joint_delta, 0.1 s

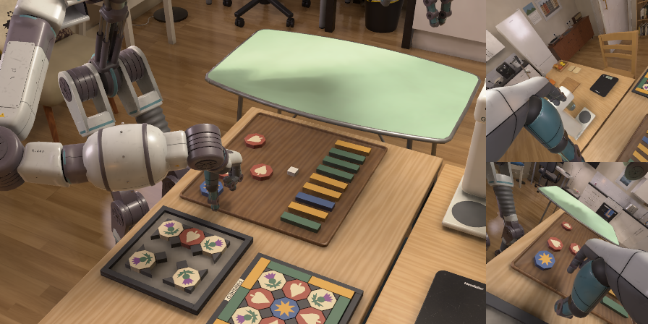R joints 72 45 -64 110 91 -73 -58, 546 -77 60, 0 -1 -100, -36 93 -1, 42, tips 21 15 154, 21 101 155, 9 54 93. L joints 93 49 -31 106 58 -106 33, 740 325 499, 0 0 -100, -100 0 0, 119, tips 22 14 152, 30 -130 154, 6 -130 154. Torso joints 465. Camera 1594 -889 1135, -62 52 -59, 65 76 -1

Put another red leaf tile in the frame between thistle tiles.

R503457482514466511553499t500500500i500500500m500500500 L500500500500500501500500
